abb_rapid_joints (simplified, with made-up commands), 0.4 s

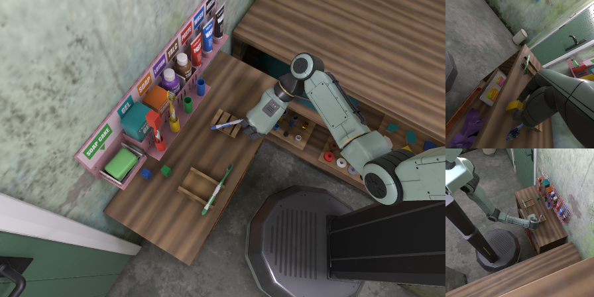R joints 60 6 81 39 -94 -124, 390 -275 778, 23 -13 -97, 50 86 0, 6, tips 20 39 148, 21 75 150, 8 52 86, -13 49 76. Torso joints 745. Camera 504 155 1654, -3 -37 -93, -99 -11 7
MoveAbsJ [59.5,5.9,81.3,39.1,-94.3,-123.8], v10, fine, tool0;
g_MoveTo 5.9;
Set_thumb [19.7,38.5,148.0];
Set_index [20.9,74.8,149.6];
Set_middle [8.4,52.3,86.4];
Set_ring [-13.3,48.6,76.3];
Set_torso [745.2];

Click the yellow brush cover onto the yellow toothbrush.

MoveAbsJ [59.6,5.6,84.2,39.3,-96.3,-122.2], v40, fine, tool0;
g_MoveTo 0.0;
Set_thumb [21.4,52.9,143.5];
Set_index [22.9,59.8,145.6];
Set_middle [8.5,52.4,79.9];
Set_ring [-13.2,49.6,71.2];
